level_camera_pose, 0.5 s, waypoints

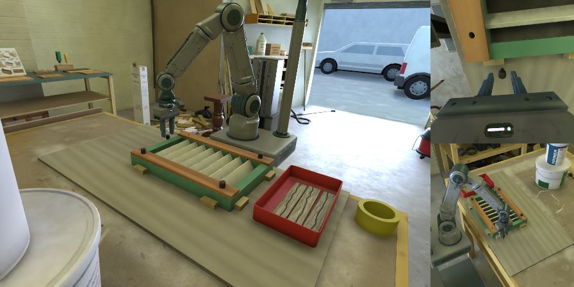R -190 399 1017, 1 100 1, -58 1 -81, 38. Base. Camera 463, 2 40 92, 100 -4 0
R452600504501600501442501419038 B500500500

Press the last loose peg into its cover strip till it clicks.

R453603504500600501442501419000
